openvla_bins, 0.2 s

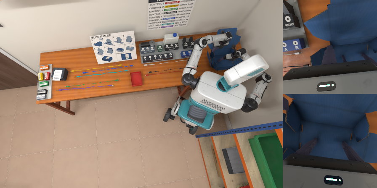R 885 -362 1595, -3 5 100, 99 -12 4, 110. L 744 -451 1546, -1 19 98, 99 -13 4, 0. Base. Camera 2217, 0 -32 -95

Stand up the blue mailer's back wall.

128 128 128 128 128 128 219 132 147 125 125 128 128 0 128 128 128
